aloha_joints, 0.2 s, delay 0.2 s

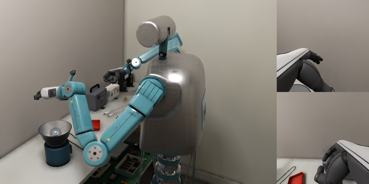R joints -19 101 -1 123 120 1 32, 464 -268 204, 15 81 -56, 98 -21 -4, 8, tips 17 30 106, 18 64 108, 6 44 74. L joints 37 41 -11 129 37 -76 92, 546 212 313, 45 -70 -55, -84 -54 -1, 96, tips 15 12 123, 21 -106 124, 4 -106 125. Torso joints 289. Base. Camera -183 1228 878, 26 -87 -41, -95 -30 4
[0.650, 0.719, -0.195, 2.255, 0.652, -1.327, 1.598, 1.00, 0.015, 0.012, 0.123, 0.021, -0.106, 0.124, 0.004, -0.106, 0.125, -0.334, 1.762, -0.017, 2.143, 2.099, 0.019, 0.566, 0.09, 0.017, 0.030, 0.106, 0.018, 0.064, 0.108, 0.006, 0.044, 0.074, 0.289, 0.000, 0.000, 0.000]

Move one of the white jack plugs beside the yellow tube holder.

[0.657, 0.720, -0.194, 2.257, 0.654, -1.332, 1.600, 1.00, 0.015, 0.012, 0.123, 0.021, -0.106, 0.124, 0.004, -0.106, 0.125, -0.224, 1.400, 0.084, 2.125, 1.809, -0.374, 0.525, 0.09, 0.017, 0.030, 0.106, 0.017, 0.064, 0.108, 0.006, 0.044, 0.074, 0.287, 0.000, 0.000, 0.000]
